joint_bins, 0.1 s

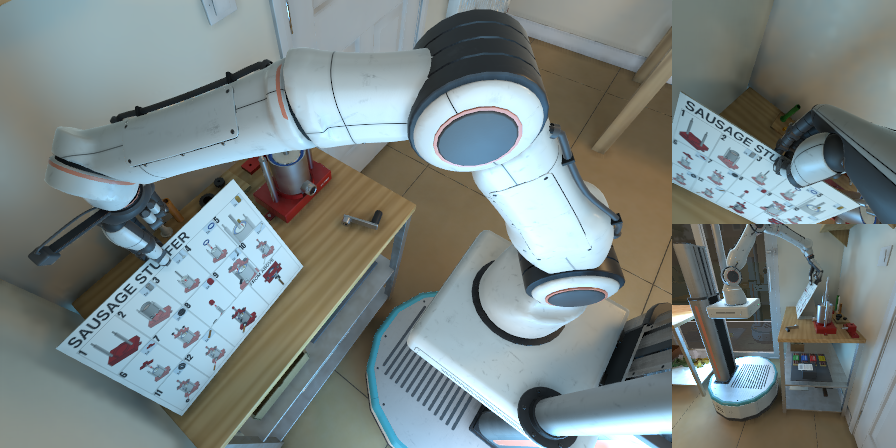R joints -35 30 80 -31 60 23, 627 375 1022, -25 -1 -97, 97 5 -25, 0, tips 22 57 176, 34 77 178, 9 78 177, -14 60 80, -31 59 72. Torso joints 535. Base. Camera 157 374 1614, 36 -37 -86, -77 -63 -5

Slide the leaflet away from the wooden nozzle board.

126 123 135 127 126 132 0 128 128 128 128 128 128 128 128 128 128 128 128 128 128 128 128 128 128 128
